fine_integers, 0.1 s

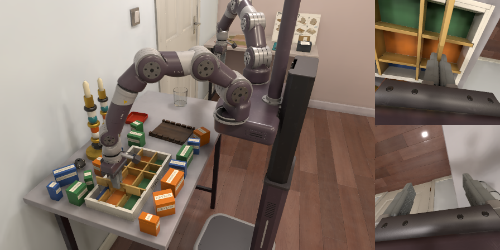R 353 -545 239, 0 0 -100, 0 100 0, 94. L 395 471 84, 0 0 -100, -10 100 0, 6. Base. Camera -157 1041 813, 36 -77 -53, -91 -42 1
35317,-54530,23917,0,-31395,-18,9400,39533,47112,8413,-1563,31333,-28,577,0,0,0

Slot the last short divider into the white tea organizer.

35320,-54543,23907,1,-31404,-14,9400,39542,47194,8275,-1567,31334,-42,0,8,-6,-1
